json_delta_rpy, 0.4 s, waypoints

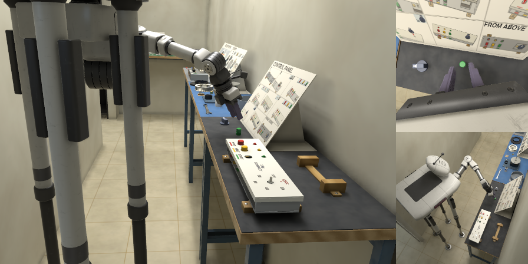R 569 -354 83, 33 -36 -87, -73 -68 1, 31. Base. Camera -611 -528 405, 91 25 -32, 27 -96 3

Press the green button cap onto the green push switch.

{"arm": {"position": {"x": 1.6, "y": 0.0, "z": -4.4}, "rotation": {"roll": 0.0, "pitch": -0.1, "yaw": 0.3}}}
